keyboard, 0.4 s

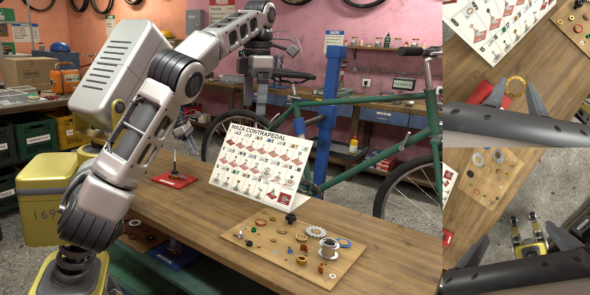R 85 164 861, 0 100 0, 18 0 -98, 110. L -102 476 1432, 45 89 -7, -16 0 -99, 38. Base. Camera 661, 1 31 95, 100 -3 0

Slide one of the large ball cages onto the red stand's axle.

L> a62 w64 q5 x10
